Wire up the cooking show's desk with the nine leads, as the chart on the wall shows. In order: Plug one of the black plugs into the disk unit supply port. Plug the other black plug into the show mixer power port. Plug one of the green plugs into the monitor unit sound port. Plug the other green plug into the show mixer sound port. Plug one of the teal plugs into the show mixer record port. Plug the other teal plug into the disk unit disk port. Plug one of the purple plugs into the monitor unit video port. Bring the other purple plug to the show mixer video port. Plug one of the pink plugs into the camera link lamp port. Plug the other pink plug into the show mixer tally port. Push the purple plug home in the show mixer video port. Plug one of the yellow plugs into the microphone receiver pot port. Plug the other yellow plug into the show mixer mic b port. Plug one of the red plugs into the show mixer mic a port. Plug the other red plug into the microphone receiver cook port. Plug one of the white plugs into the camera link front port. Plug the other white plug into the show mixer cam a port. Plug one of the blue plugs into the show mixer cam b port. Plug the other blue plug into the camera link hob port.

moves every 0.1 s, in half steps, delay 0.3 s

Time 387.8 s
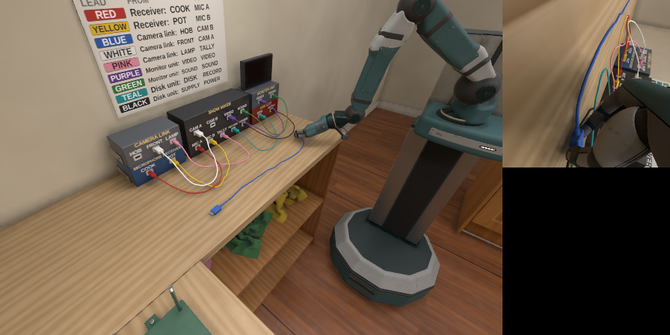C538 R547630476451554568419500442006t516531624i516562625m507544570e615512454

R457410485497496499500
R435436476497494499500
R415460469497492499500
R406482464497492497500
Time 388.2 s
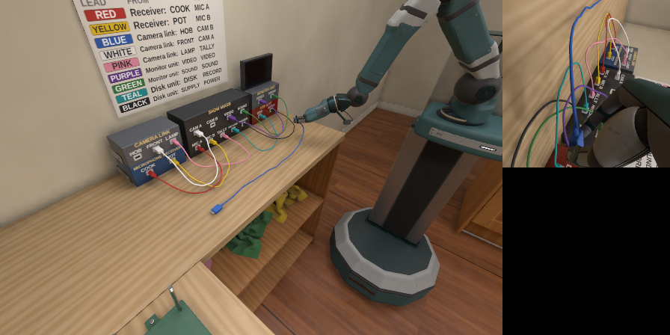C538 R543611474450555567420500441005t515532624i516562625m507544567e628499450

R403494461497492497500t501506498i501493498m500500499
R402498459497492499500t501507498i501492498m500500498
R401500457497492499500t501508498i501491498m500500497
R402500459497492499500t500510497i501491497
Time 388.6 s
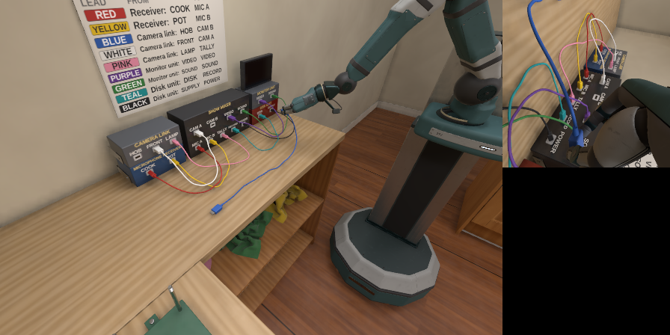C538 R526601469448557564423500437006t515532624i516562625m507545567e628498447

R402500459497492499500t501511497i502490497
R402500459497494499500t501512497i502489497
R401502457497494497500m500500499
R401504457497494499500t502511497
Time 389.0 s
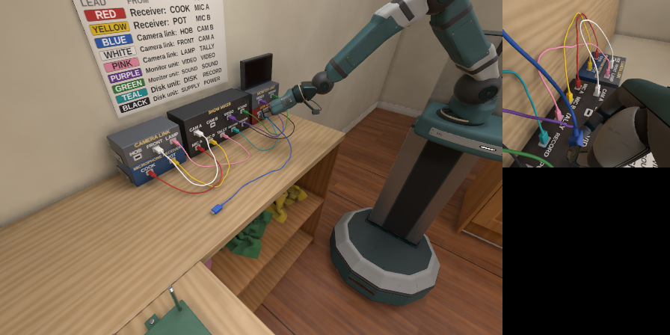C538 R505601461446559560426501433005t515532624i516560625m507545564e618507445

R404508458497494499500i501489496
R409526465
R417542475497498499500
R433536494
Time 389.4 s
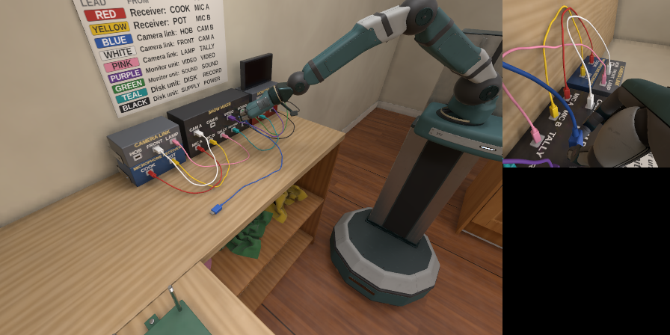C538 R484601453445561557429501430004t515533624i516560626m507545563e607520442

R453518512501502502500
R477506513
Rt501509497i501492497
Rt501508498i501493498
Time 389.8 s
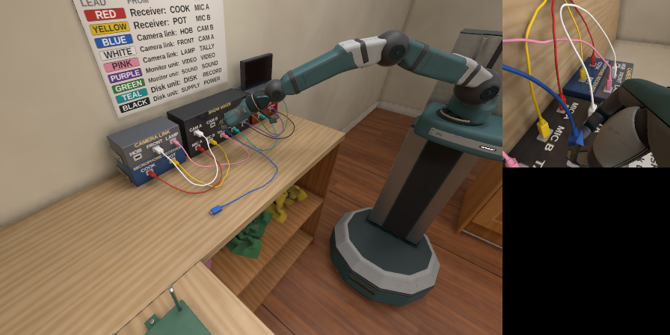C538 R467607448446563555430501429004t516533624i516560625m507545563e597541441

R500500500t500505499i500496499
Rm499500501
Rm499500502
hold
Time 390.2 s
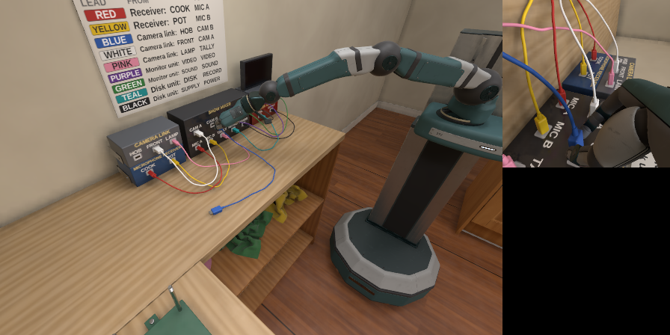C538 R464608450445563555429501429005t516532624i516560625m507545563e595546442

R497502499503498501500
R491510499506496504500
R487514501509494507500
R490510502
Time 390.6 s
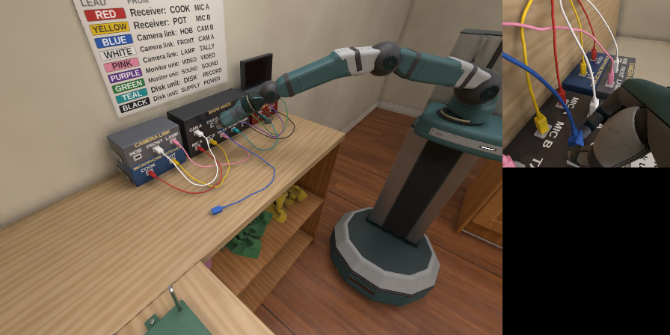C538 R464608450445563555429501429005t515533624i515561625m506544564e595546442

R494504502t501504499m500500502
R497498503
R497498503
R495500504501500502500
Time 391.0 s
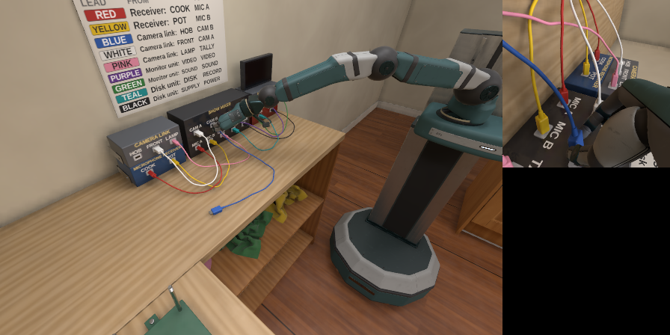C538 R461610450442558557431502427004t515533624i515561625m506544565e595550442

R495500504501500504500
R500500504506498510500
R502498506512496519500
R504498505513494523500
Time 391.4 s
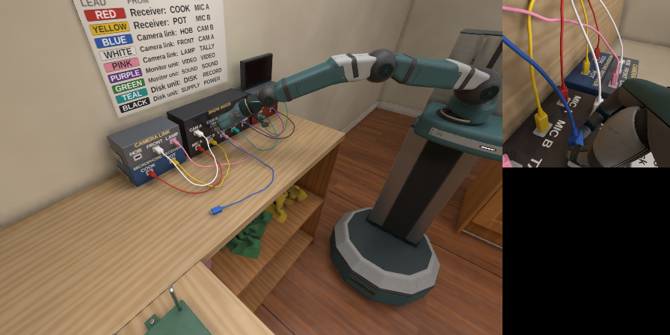C538 R461610451441557557431502427005t516533624i515561625m506544566e594551442

R503498503513494523500
R503500503513496521500t499506498i501494498
R503502503511496517500t499505499i501495499m500500499
R501500502506498510500
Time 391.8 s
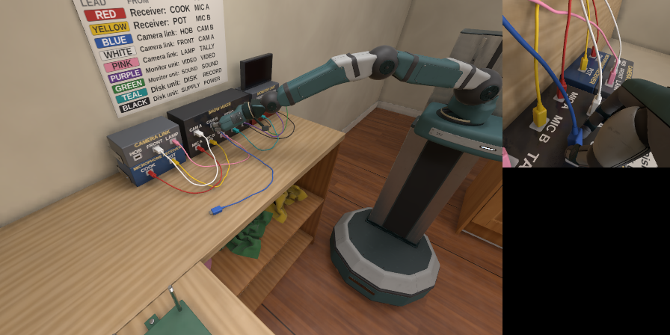C538 R461609452434546559433499426005t517532625i515561625m506544566e595548442

hold
R501500502t499506498i501494498
Rt499508498i501492498
Rm500500499
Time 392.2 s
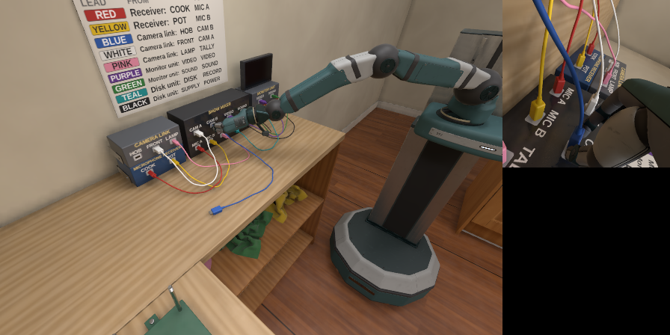C538 R461609452427533560435497424006t517532625i516562626m506544566e595548442

Rt499506498i500494498
R497498503t500511496i501489496m500500501
R494498507t501515495i502485495m501500500
R493496509t501518494i503484494m500500499
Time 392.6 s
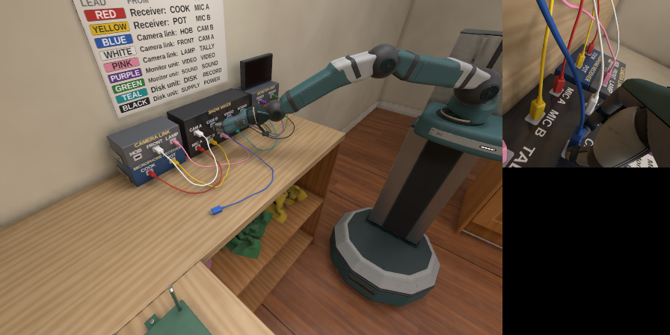C538 R461609452427533560435497424006t516531625i516562626m506544565e595548442

R491496510500502500500t501521493i503481493
R492498512t501524492i504478491m500501498
R491502514t502527490i505475489
R489504515t502529488i505472487
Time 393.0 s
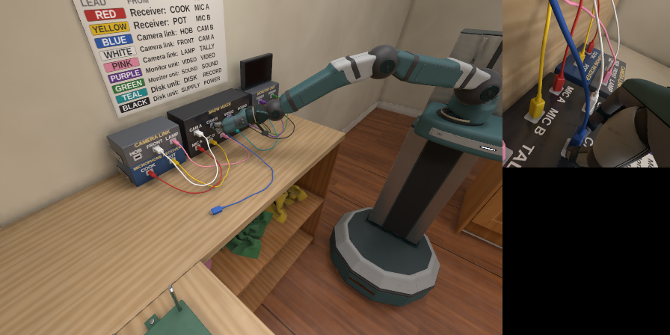C538 R460608453428533560435497424005t516532624i516561625m507544565e595548442

R487506516t503531487i506470486
R487506516
R489506511
R490502508t503531486
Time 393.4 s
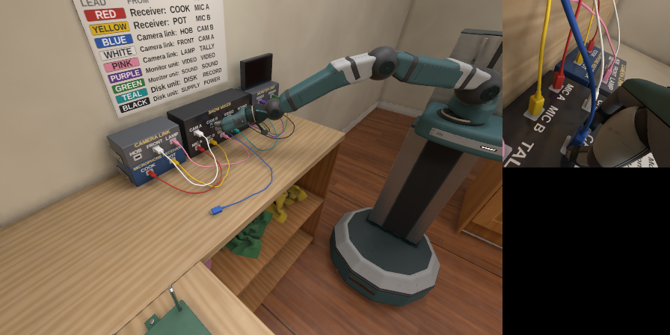C538 R460608454428533561435497424005t516532624i516561625m507545563e595550443

R490500508
R494500502
R501500497
R503500497
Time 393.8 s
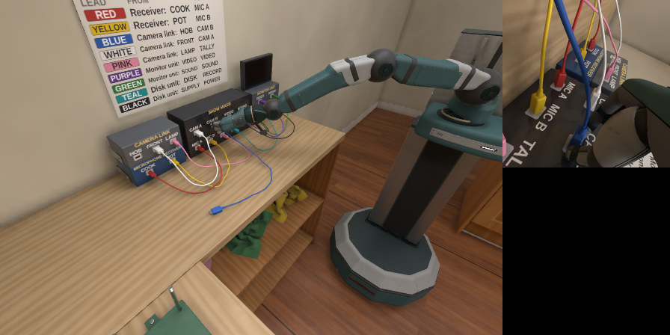C538 R459608454428533561435497424005t516532624i516560625m507545563e594551443

R502500499
Rt502527489i505474488
R502500499500500500500t501519493i503481493m500500499
Rt500513496i502487496
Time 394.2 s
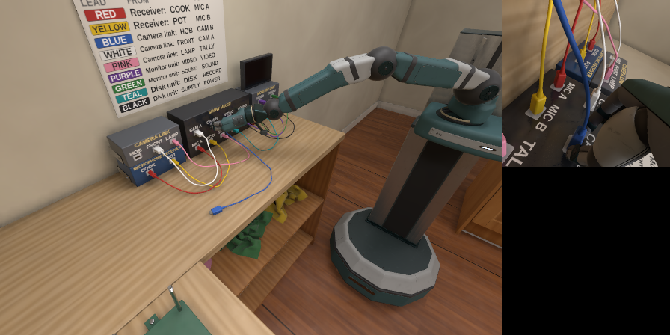C538 R459609454428533561435497424005t516533624i515561625m507545563e595550443

Rt500506498i501494498
Rt501500500i500501500m500500501
Rt501498500i500502500m500500501
Rt500497500i500504500
R501500502t500494500i500507500m500500502
R499500503t500494500i500505500m500497505
Rt500497500m500498507
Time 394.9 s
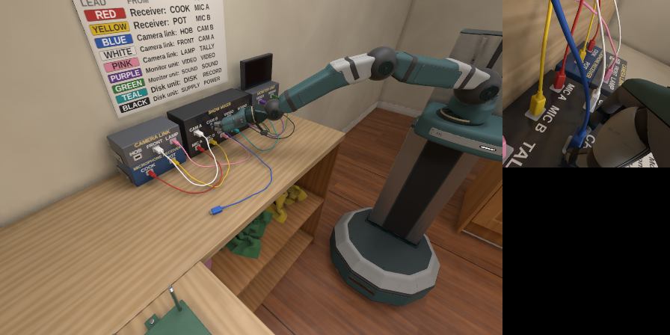C538 R460609454428533561435497424010t516529624i515563625m507545563e595550442

Rm499499507
R513492489500498500500m499501506
R531482475500496500500
R550472459500494500500
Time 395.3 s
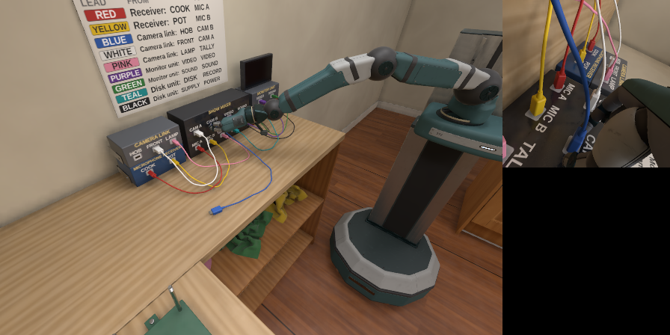C538 R459609454428533561435497424016t516524624i515569625m507543569e595550443

R563466447500492500500m500500501
R558466451500494500500
R544470465500494500500
R524482480
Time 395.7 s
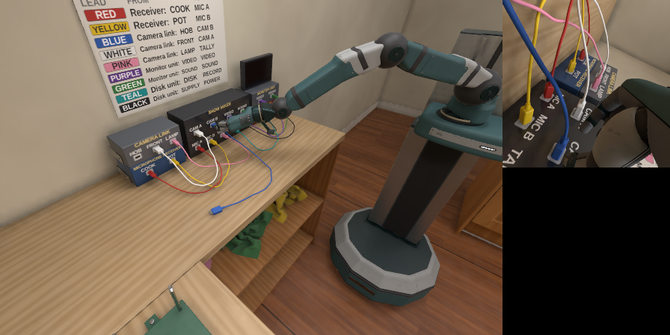C538 R467604447426533558437496422017t516524624i516569625m506544573e597540441

hold
R502500499
hold
hold
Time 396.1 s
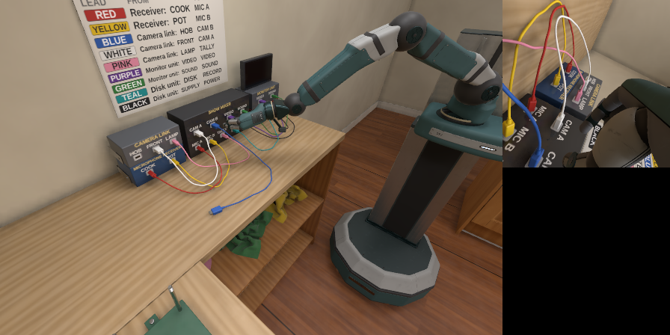C538 R475599440424533556440496420017t516524624i515569625m506543574e603527437

B503500500
B509500500
B517500500
B525500501
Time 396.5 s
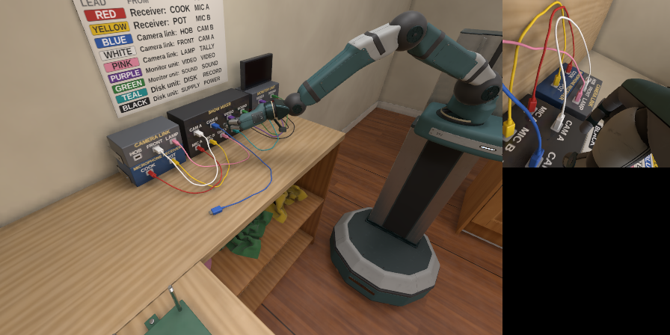C538 R475599440424533556440496420017t516524624i515569625m506543574e603527437

B533500501
B541500501
B548500500
B554500501
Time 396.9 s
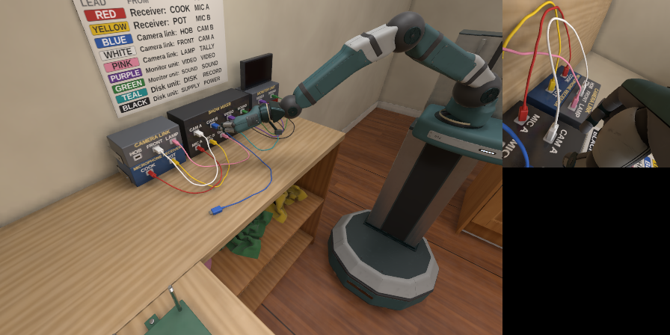C538 R470599434424533556440496420017t516524624i515569625m506543574e598527432

B559500501
B563500501
B567500501
B570500501
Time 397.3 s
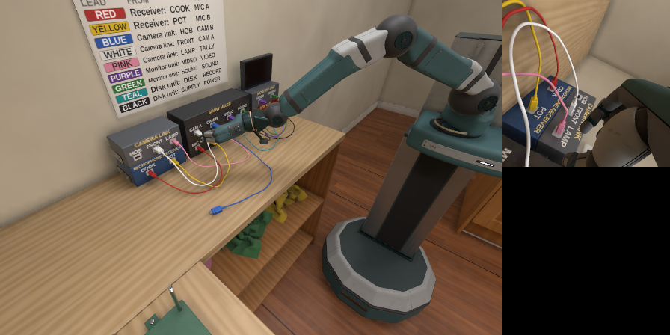C538 R456599417424533556440496420017t516524624i515569625m506543574e585527417

B571500502
B572500502
B571500502
B570500501
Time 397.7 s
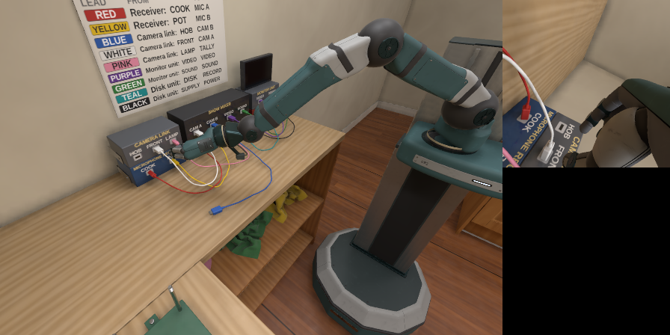C538 R436599395423533555440496420017t516524624i515569625m506543574e566527396

B568500501
B565500501
B560500501
B555500501
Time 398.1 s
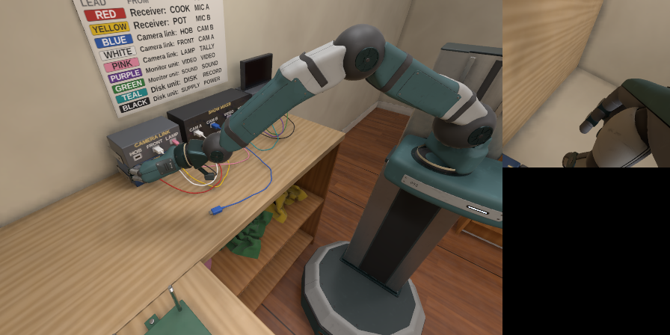C538 R416599371423533555441497420017t516524624i515569625m506543574e546527372

B549500501
B543500501
B536500501
B528500501
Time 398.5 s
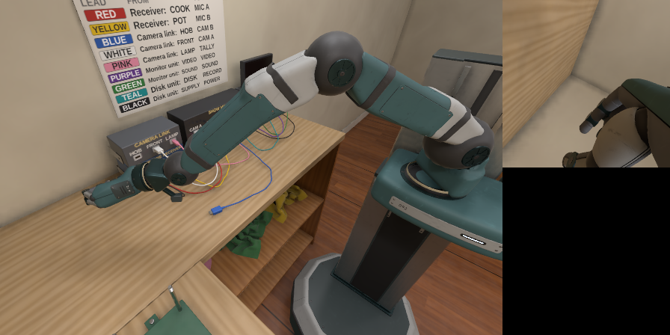C538 R400599351423533555441497419017t516524624i515569625m506543574e529527352

B520500500
B512500500
hold
hold
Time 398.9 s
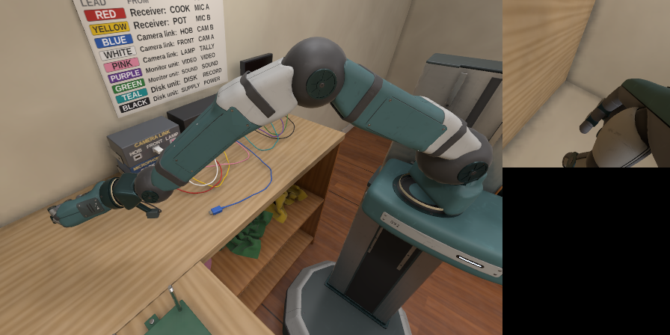C538 R390599340423533555441497419017t516524624i515569625m506543574e518527340

hold
hold
hold
hold
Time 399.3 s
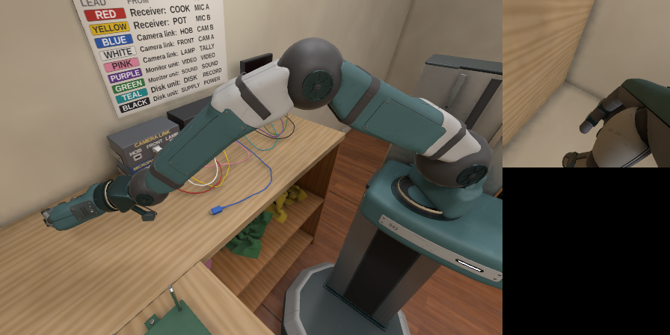C538 R389599339423533555441496419017t516524624i515569625m506543574e516527338

R524504508481506497500t500499500i500502500
R549508515463512493500
R572510523445520492500
R585514529434524491500
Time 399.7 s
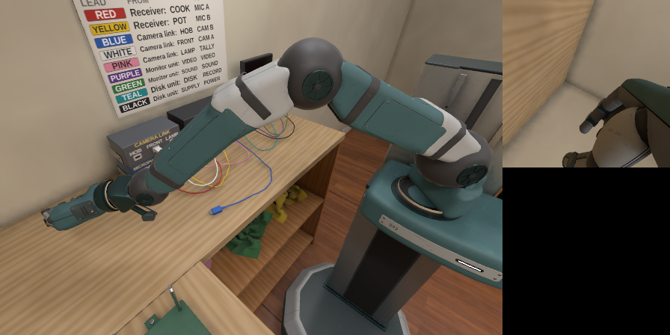C538 R389599339423534555441495420017t516524624i516569625m506543574e516527338

R590518533431528488500
R591518535429530489500
R591518535430532491500
R592520537431534493500
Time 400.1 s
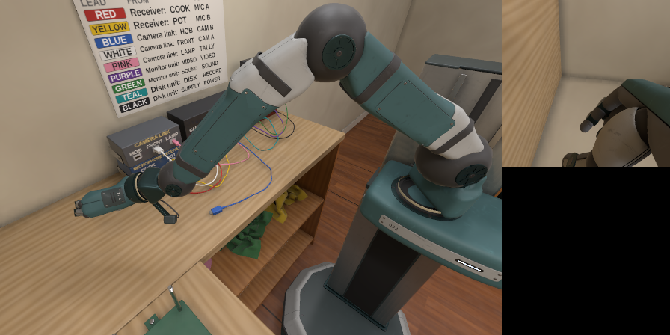C538 R406603343434560546429469437019t516523624i516571625m506544574e522517340

R590520538431536493500
R590520538433536494500
R592522537434538496500
R592524537433540498500
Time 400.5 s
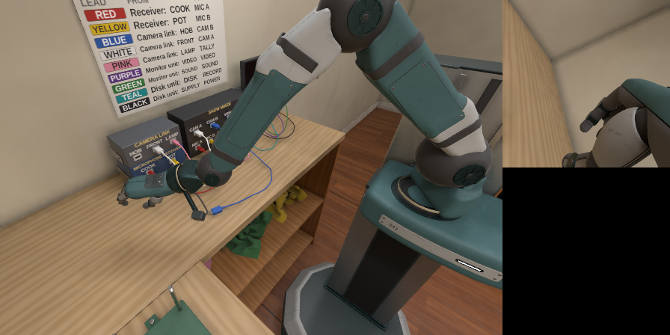C538 R426608349446581522416450478019t516523624i516571625m506544574e530508344

R591524535435540498500
R591524535435542500500
R592524537436544501500
R593526534437544503500
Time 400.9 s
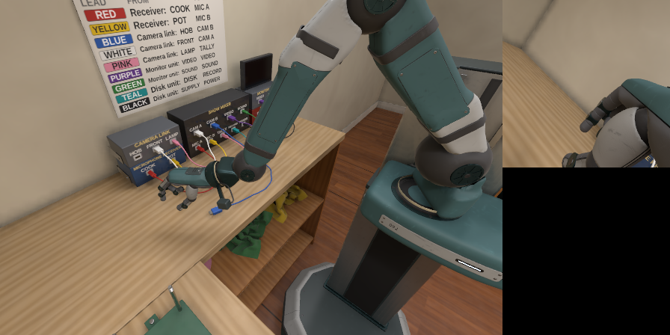C538 R446612355450586494416453527019t516523624i516571625m506544574e536503348

R592530532437546503500
R590534531439544504500
R573534527452538504500
R553534520467528502500
